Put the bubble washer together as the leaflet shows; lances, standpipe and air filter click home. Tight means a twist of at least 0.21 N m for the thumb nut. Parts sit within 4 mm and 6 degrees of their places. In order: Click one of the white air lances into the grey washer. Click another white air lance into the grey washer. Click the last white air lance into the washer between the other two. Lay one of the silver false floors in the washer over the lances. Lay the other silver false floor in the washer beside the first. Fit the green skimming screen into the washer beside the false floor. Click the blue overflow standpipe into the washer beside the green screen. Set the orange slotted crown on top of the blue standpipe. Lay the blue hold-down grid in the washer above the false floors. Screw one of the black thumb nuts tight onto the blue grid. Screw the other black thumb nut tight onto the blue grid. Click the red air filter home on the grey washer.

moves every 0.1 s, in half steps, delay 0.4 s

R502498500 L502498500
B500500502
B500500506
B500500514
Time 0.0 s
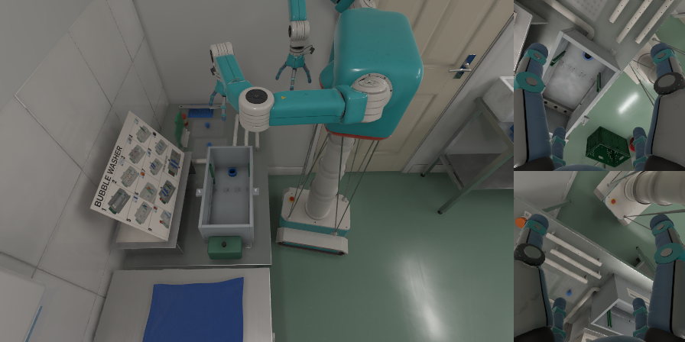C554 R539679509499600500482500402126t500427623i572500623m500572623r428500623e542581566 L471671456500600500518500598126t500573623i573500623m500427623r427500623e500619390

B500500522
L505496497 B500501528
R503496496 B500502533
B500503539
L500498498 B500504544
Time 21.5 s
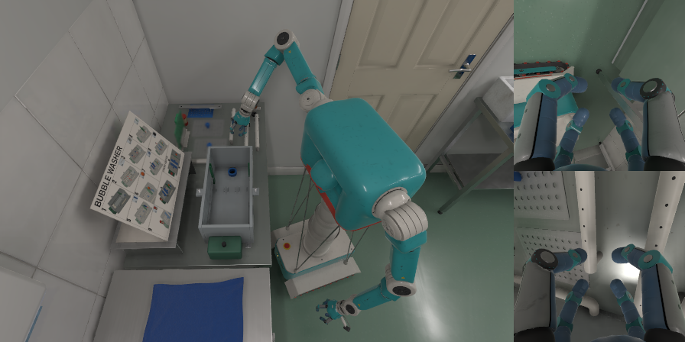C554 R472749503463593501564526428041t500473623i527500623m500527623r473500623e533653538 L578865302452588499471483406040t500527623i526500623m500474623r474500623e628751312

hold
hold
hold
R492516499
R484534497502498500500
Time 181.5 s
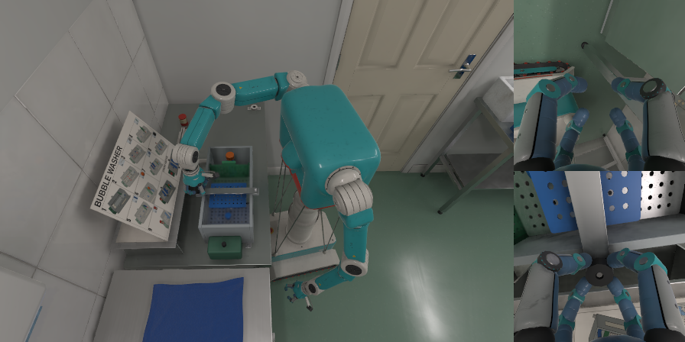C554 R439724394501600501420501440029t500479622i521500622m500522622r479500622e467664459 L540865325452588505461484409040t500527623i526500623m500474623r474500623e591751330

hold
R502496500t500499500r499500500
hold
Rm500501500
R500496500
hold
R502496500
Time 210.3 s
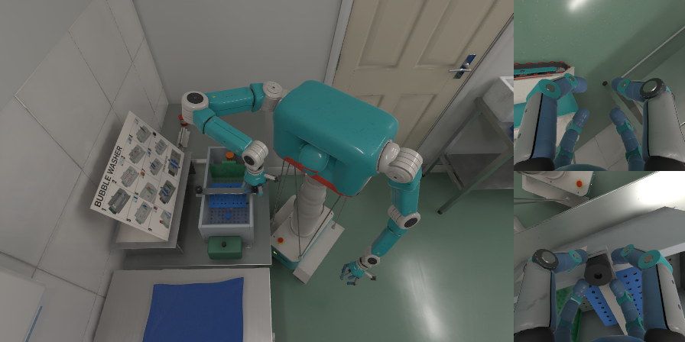C554 R496723392498600500413498450039t500474623i526500623m500526623r473500623e443659439 L615866342459588475524484404040t500527623i526500623m500474623r474500623e652751377

R500498500502386500500e500504498
R502496500502388500500
R502496500502386500500
R500498502502386500500
R500498500500388500500
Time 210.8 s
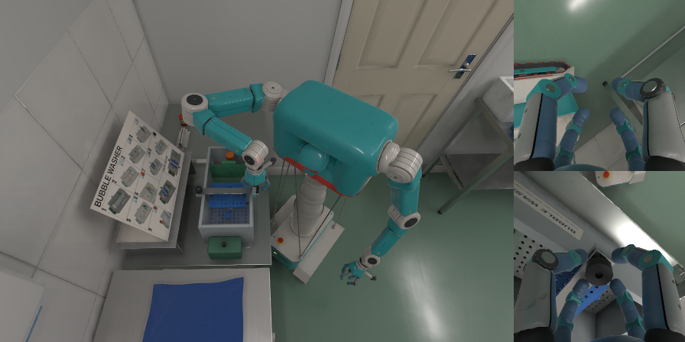C554 R496723393498600500499500400039t500474623i527500623m500527623r473500623e443661439 L615866342459588475524484404040t500527623i526500623m500474623r474500623e652751377

R500498500500388500500e497502504
R500498502502386500500
R502498502502388500500
R502498500502388500500
R500498500502388500500
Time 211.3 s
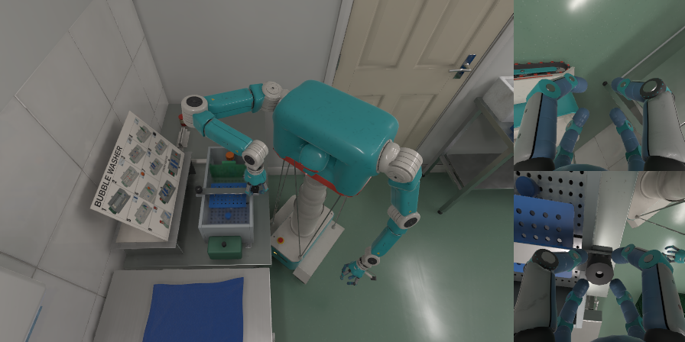C554 R496723392498600499586502450039t500474623i527500623m500527623r473500623e443663439 L615866342459588475524484404040t500527623i526500623m500474623r474500623e651751377

R500498500502388500500e498502502
R500498500500386500500
R502496500500388500500
R502498502502388500500
R500498502502388500500e500502500
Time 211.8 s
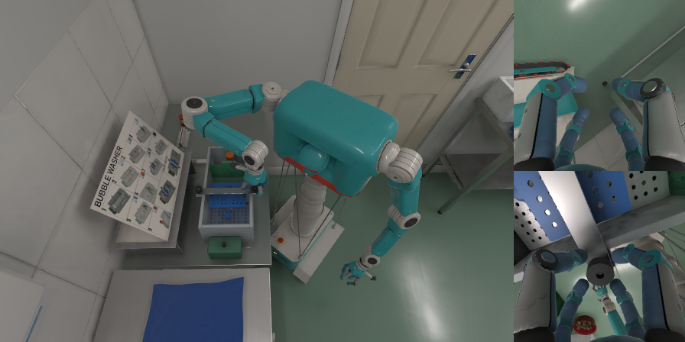C554 R496723392498600500587502550039t500474623i527500623m500527623r473500623e443665439 L615866342459588475524484404040t500527623i526500623m500474623r474500623e652751377

R500498500502388500500
R500496500500394500500
R502498500500406500500
R500498502500426500500
R500498502500448500500
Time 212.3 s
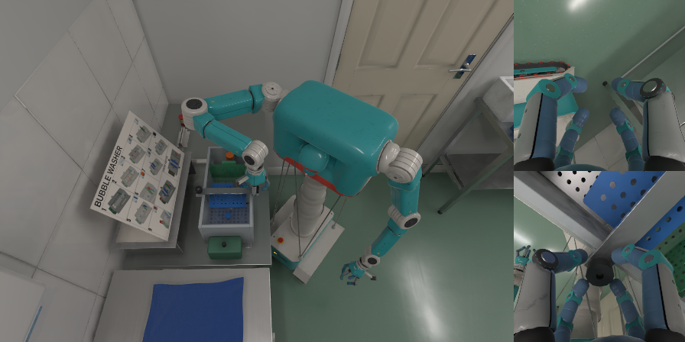C554 R496723393498600500501500600039t500474623i527500623m500527623r473500623e442666439 L615866342459588475524484404040t500527623i526500623m500474623r474500623e652751377

R500498500500470500500
hold
R502496500500498500500
hold
Rm500499500r501500500
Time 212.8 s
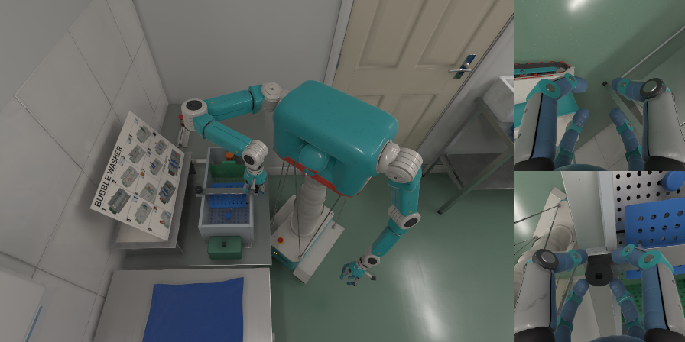C554 R496723393498600500437499577039t500474623i527500623m500527623r473500623e442667439 L615866342459588475524484404040t500527623i526500623m500474623r474500623e652751377

Rt500508501i492500501m500491500r509500500
R500498500500502500500t500503499i495500499m500494498r506500498
R500498500500510500500t500515494i479500491m500478490r522500490
R500498502500518500500t500505500i495500500m500498500r503500500
R500498500500532500500t500499501i500500501m500499500r501500500
R502496500500550500500t500511494i483500491m500481490r520500490e502490498
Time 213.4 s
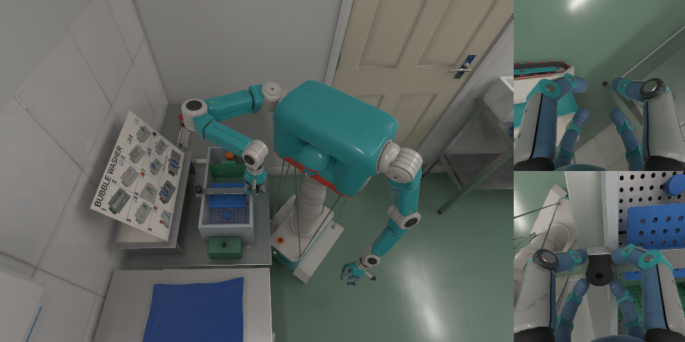C554 R496723393498600500434499576036t500475623i526500623m500525623r475500623e442667439 L615866342459588475524484404040t500527623i526500623m500474623r474500623e652751377

R502500500500574500500t500523484i467500475m500465474r535500474
R502498500498596500500t500528479i461500467m500460466r540500466
R500496500498608502500t500526481i463500469m500461468r538500468
R502496500498612502500
R502496500498614500500t500525482
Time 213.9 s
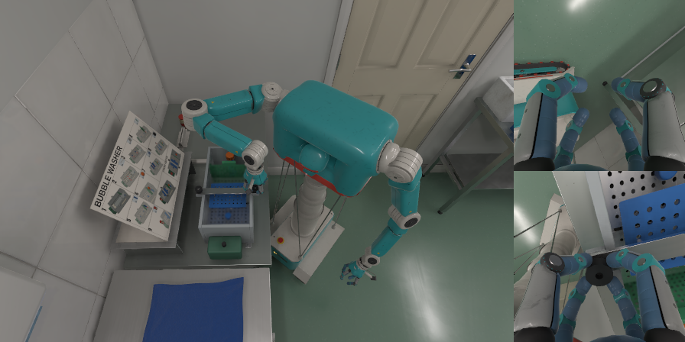C554 R496723393498600500455499589026t500481622i519500622m500520622r480500622e442667439 L615866342459588475524484404040t500527623i526500623m500474623r474500623e652751377

R502496500498612500500
R502496500498612500500m500462469
R502496500498614500500e500488502
R502496500498614500500
R502496498498612500500
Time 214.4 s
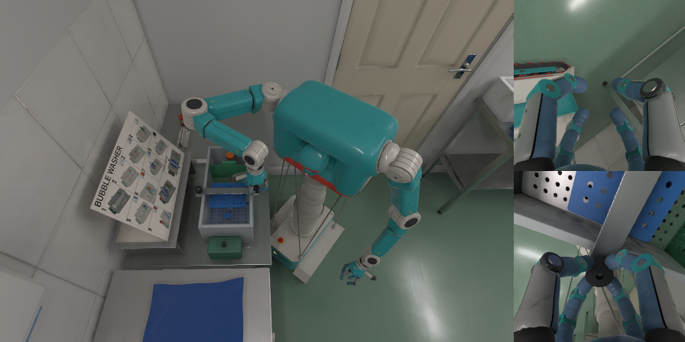C554 R496724393498600500549501587022t500483621i518500621m500518621r482500621e442666439 L615865342459588475524484404040t500527623i526500623m500474623r474500623e652751377

R502496498498612500500
R502496498498612500500
R500496498498614500500
R500496498498614500500
R500496498498614500500e502488500
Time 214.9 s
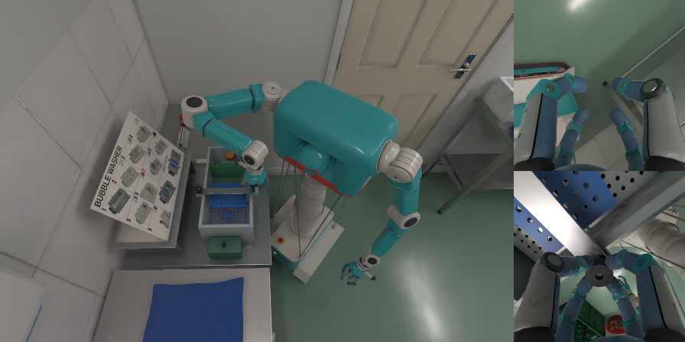C554 R496724393498600500599502512022t500483621i518500621m500518621r482500621e443664439 L615866342459588475524484404040t500527623i526500623m500474623r474500623e652751377

R500496498500612500500
R500496498500612502500
R500496498498612502500
R500496498498614500500
R500496498498614500500
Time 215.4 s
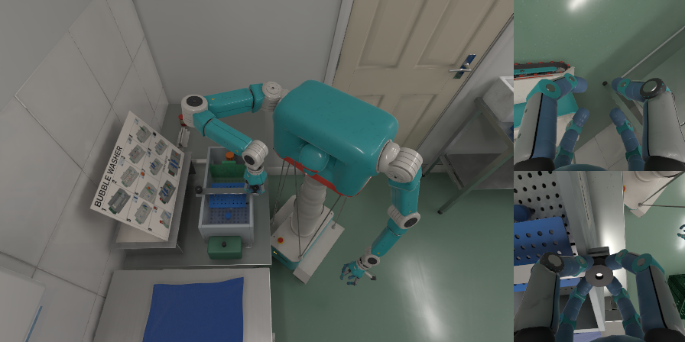C554 R496724393498600500551501414022t500482621i518500621m500518621r482500621e443662439 L615865342459588475524484404040t500527623i526500623m500474623r474500623e652751377

R500496498498614502500e502484500
R500496500498612502500
R500496500498612500500
R500496500498612500500
R500496500498612500500
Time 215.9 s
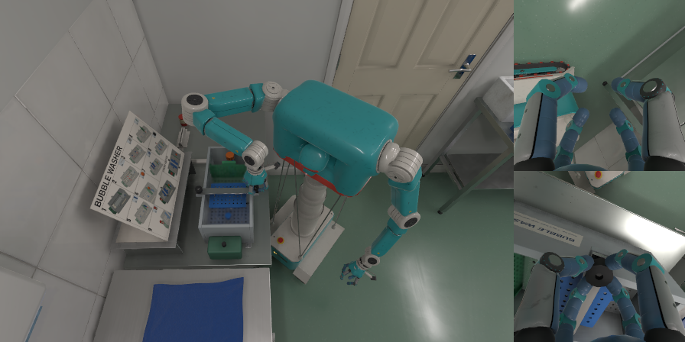C554 R496724393498600500461499408022t500483621i517500621m500518621r482500621e443661439 L615865342459588475524484404040t500527623i526500623m500474623r474500623e652751377

R500496500498612500500
R500496500500582500500
R500496500500538502500
hold
hold
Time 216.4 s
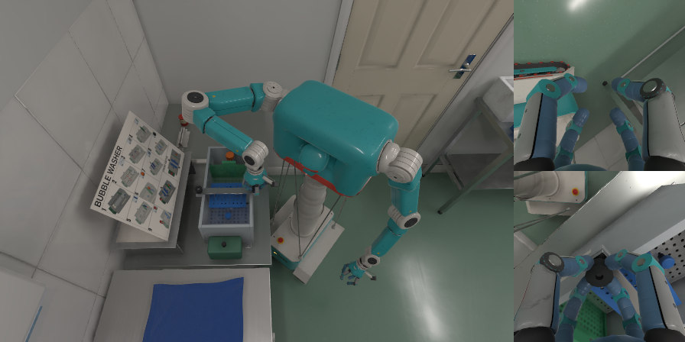C554 R496724393498600500401498488022t500483621i517500621m500518621r482500621e444658439 L615865342459588475524484404040t500527623i526500623m500474623r474500623e652751377

Rt500524483i465501472m500463471r537501471
Rt500513493i480501489m500480489r521501489
R500496500500496500500t500499500i499500500m500499500r501500500
R500496500500492500500t500498500i501500500m500501500r499500500
R500496500500484500500t500498500i502500500m500502500r498500500
R500498500500464500500t500497499i503500499m500503499r498500499
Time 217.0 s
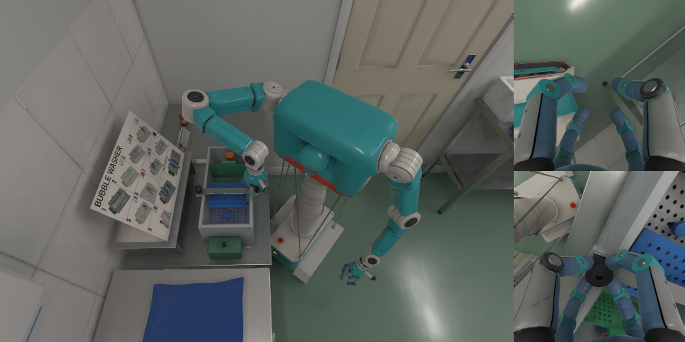C554 R496724393497600500406498534022t500483621i518500621m500518621r482500621e444657439 L615866342459588475524484404040t500527623i526500623m500474623r474500623e652751377

R500498502502442500500t500494501i506500500m500505500r495500500
R502498502502416500500t500493501i507500501m500506501r493500500e500504498
R502498500502398500500t500495502i506500502r494500501
R502498500502390500500t500497501i504500501m500504501
R500498500502388498500i503500501e498506502
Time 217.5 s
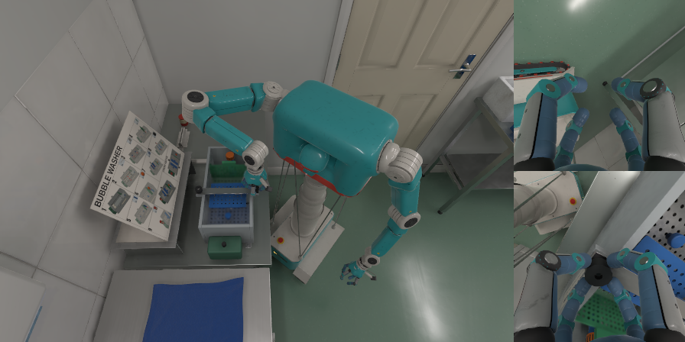C554 R496724392497600500402498520029t500479621i520500621m500522622r478500622e444658439 L615866342459588475524484404040t500527623i526500623m500474623r474500623e652751377

R500498502502388498500
R500498502502386500500
R502498500500386500500
R502498500500388500500
R500498500502388500500e500504498
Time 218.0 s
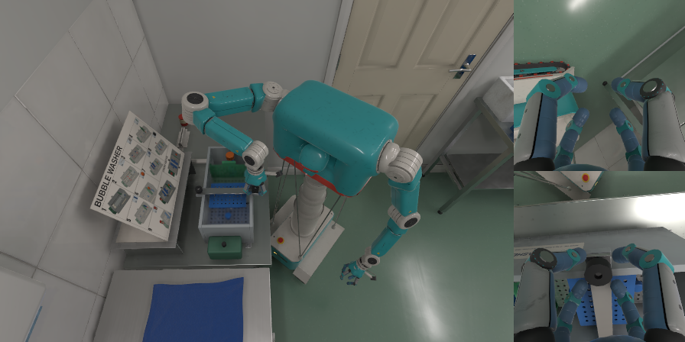C554 R496724392498600500432499427042t500472623i528500623m500528623r472500623e443659439 L615866342459588475524484404040t500527623i526500623m500474623r474500623e652751377

R500498500502388500500
R500496500502388500500
R500498502502388500500
R502498502502386500500e498502502
R502498500500388500500
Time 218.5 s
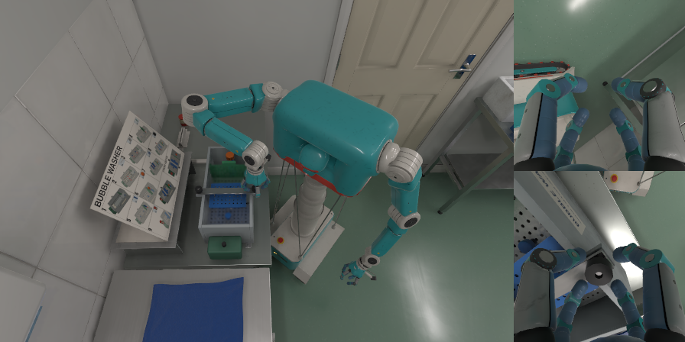C554 R496724392498600500529501404043t500472623i529500623m500528623r471500623e443662439 L615866342459588475524484404040t500527623i526500623m500474623r474500623e652751377

R500496500500388500500
R500498502502386500500
R500498502502388500500e500500500
R502498500502388500500
R502496500500388500500
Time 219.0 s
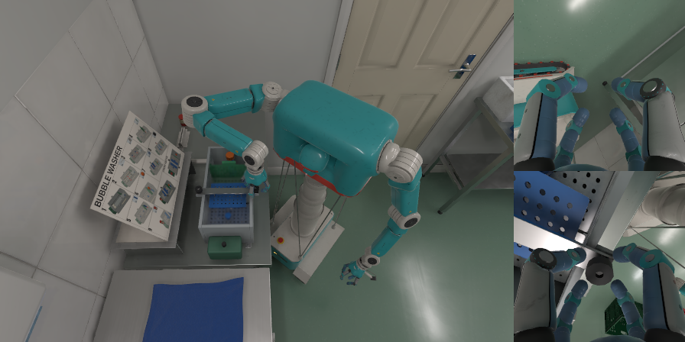C554 R496724392498600499597502477043t500472623i529500623m500528623r471500623e443663439 L615866342459588475524484404040t500527623i526500623m500474623r474500623e652751377

R500498500500386500500
R500498502502388500500
R502498500502388500500
R502498500500388500500e500502500
R500498500500388500500
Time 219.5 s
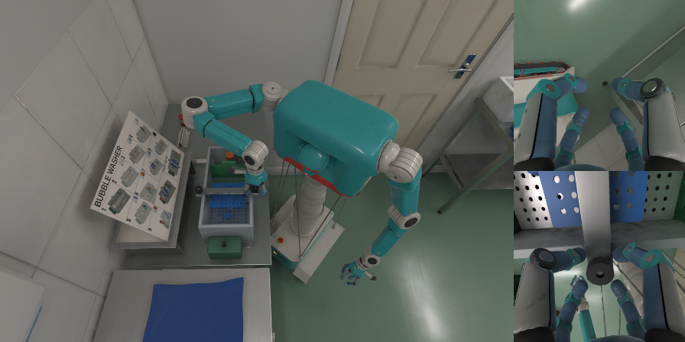C554 R496724392498600500568502573043t500472623i529500623m500528623r471500623e442665439 L615866342459588475524484404040t500527623i526500623m500474623r474500623e652751377

R500496502502398500500
R500498500502414500500
R500498500500436500500
R500498500500456500500
R502498502500478500500
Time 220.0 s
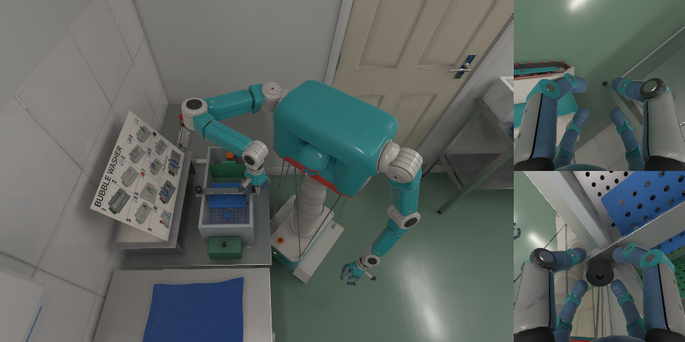C554 R496724392498600500472500596043t500472623i529500623m500528623r471500623e442666439 L615866342459588475524484404040t500527623i526500623m500474623r474500623e652751377

R502498500500492500500
hold
hold
R500496502500502500500t500503500i496500500m500497500r503500500
R500496502500504500500t500511500i488500500m500489500r511500500
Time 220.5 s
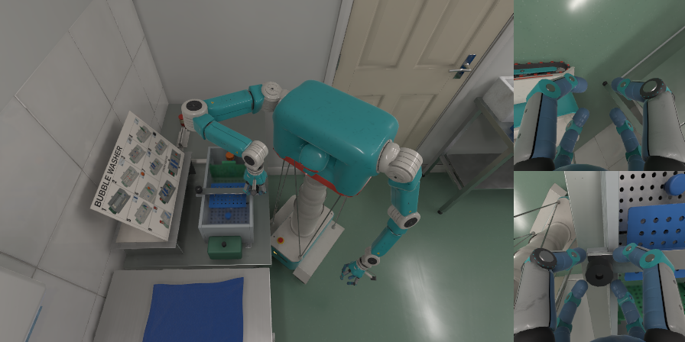C554 R496724393498600500434499575043t500472623i529500623m500528623r471500623e442668439 L615866342459588475524484404040t500527623i526500623m500474623r474500623e652751377

R500498500500506500500m500489500
R502498500500512500500t500503500i495500499m500496499r504500499
R502498500498520500500t500512494i481500490m500481491r519500491
R500498500498530500500t500523485i467500477m500467477r533500477
R500498500500546500500t500523485i467500476m500466476r533500477
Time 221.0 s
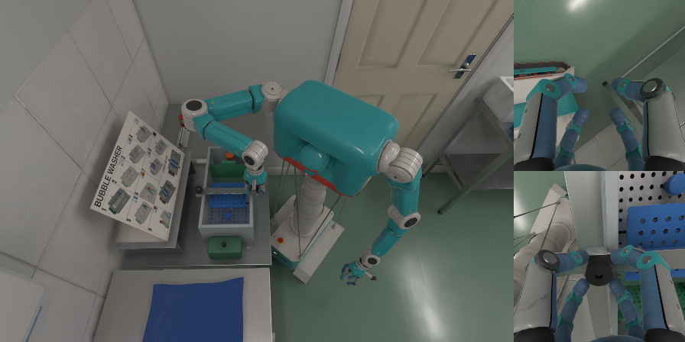C554 R496723393498600500435498576032t500478623i523500623m500523623r476500623e442667439 L615866342459588475524484404040t500527623i526500623m500474623r474500623e652751377

R502496500500562500500t500520488i471500480m500470480r530500480e502490498
R502496500498584502500
R502496500498602502500
R502496500498610500500t500522486i467500476m500466476r533500476
R502496500498612500500t500525483i464500471m500463471r536500472
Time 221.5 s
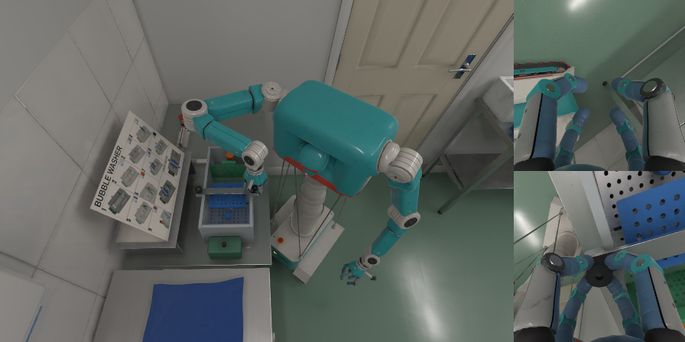C554 R496724393498600500460499592022t500483621i517500622m500519622r481500622e442668439 L615866342459588475524484404040t500527623i526500623m500474623r474500623e652751377

R502496500498612500500t500527481i462500467m500461467r539500468
R502496500498614500500
R502496500498614500500r538500468e500488502
R502496498498614500500
R502496498498612500500
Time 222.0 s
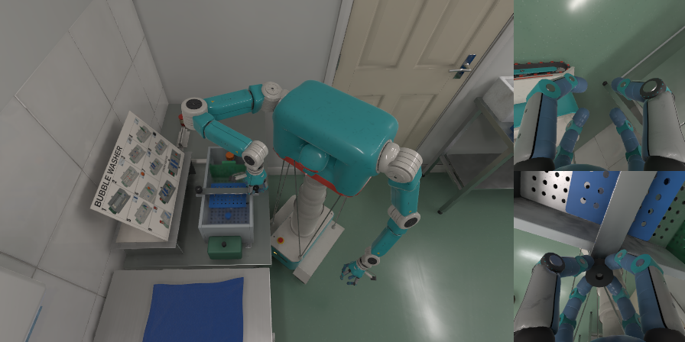C554 R496724393497600500552501585022t500483621i517500622m500518622r482500621e442666439 L615865342459588475524484404040t500527623i526500623m500474623r474500623e652751377

R502496498498612500500
R502496498498614500500
R502496498498614500500
R500496498498612500500
R500496498498612500500e502488500
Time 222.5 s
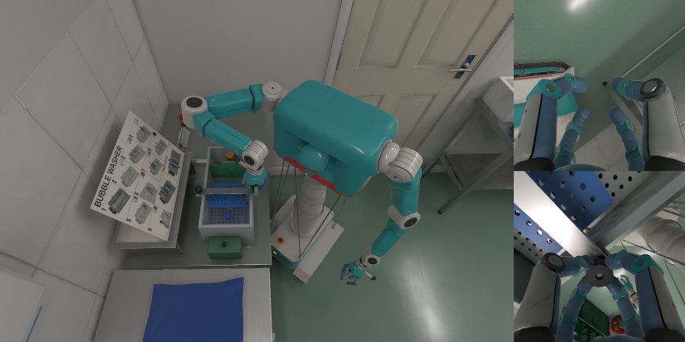C554 R496724393498600500600502498022t500483621i517500622m500518621r482500621e443664439 L615865342459588475524484404040t500527623i526500623m500474623r474500623e652751377

R500496498498612502500
R500496498498614502500
R500496498498614500500
R500496498498614500500
R500496498498612500500
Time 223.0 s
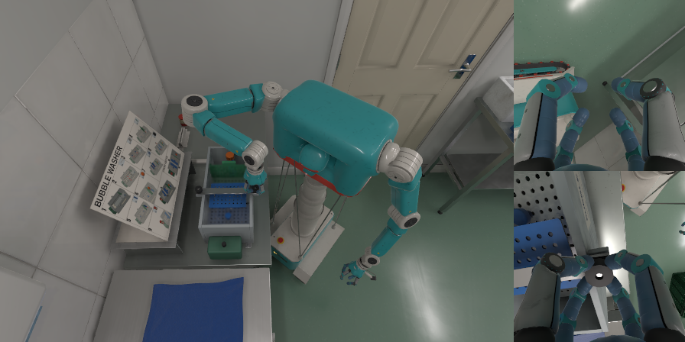C554 R496724393498600500548501412022t500483621i517500621m500518622r482500621e443663439 L615865342459588475524484404040t500527623i526500623m500474623r474500623e652751377

R500496498498612500500
R498496500498614500500e502486502
R500496500498612500500
R500496500498612502500
R500496500498612500500t500525483i464500472m500463471r536500471
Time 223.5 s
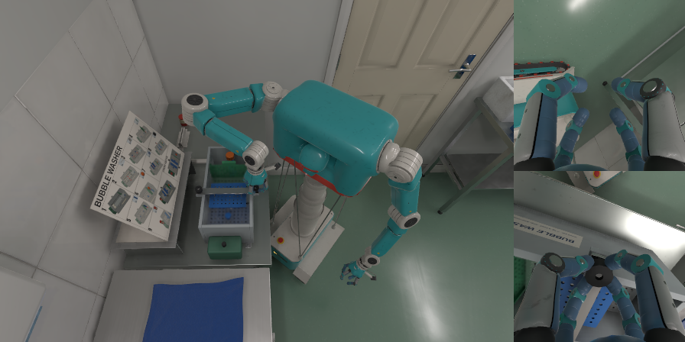C554 R496724393498600500448499415022t500483621i517500621m500518622r482500621e443661439 L615865342459588475524484404040t500527623i526500623m500474623r474500623e652751377

R500496500500606500500t500520488i470500480m500470479r530500479
R500496500500592500500t500519489i471500481m500470480r529500480
R500496500500556500500
hold
hold
